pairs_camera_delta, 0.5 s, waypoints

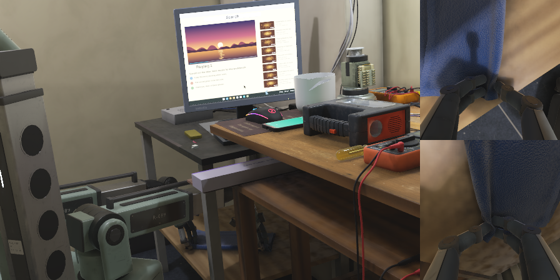R 188 380 1760, 37 87 32, 23 -42 88, 1, tips 0 -8 141, 12 10 143, -12 10 144. L -69 386 1833, 34 91 22, -25 31 -92, 13, tips 0 16 146, 12 -14 147, -12 -15 145. Camera 1033, -10 -97 -23

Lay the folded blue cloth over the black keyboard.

R: position x=+2 y=+2 z=+6 rotation rx=-0.4 ry=+0.1 rz=+0.2 grip=-1 thumb thumb_x=+0 thumb_y=+11 thumb_z=-4 index index_x=+0 index_y=-11 index_z=-2 middle middle_x=+0 middle_y=-12 middle_z=-3 | L: position x=+2 y=+3 z=+6 rotation rx=-0.4 ry=-0.2 rz=+0.2 grip=-13 thumb thumb_x=+0 thumb_y=-10 thumb_z=-1 index index_x=+0 index_y=+10 index_z=-1 middle middle_x=+0 middle_y=+5 middle_z=+2
